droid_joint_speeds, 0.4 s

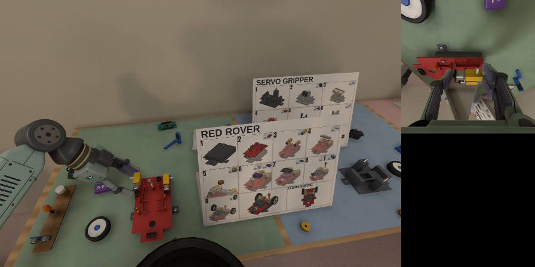R joints -101 86 80 119 61 90 -111, 542 165 91, 1 -50 -87, 100 2 0, 63. Torso joints 621. Base. Head -8 45. Camera 237 -11 573, 70 -10 -71, -14 -99 0

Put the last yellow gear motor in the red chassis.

[0.03, 0.05, 0.04, 0.07, 0.12, -0.04, -0.05, 0.58, 0.000, 0.000, 0.000, 0.000, 0.00, 0.00]
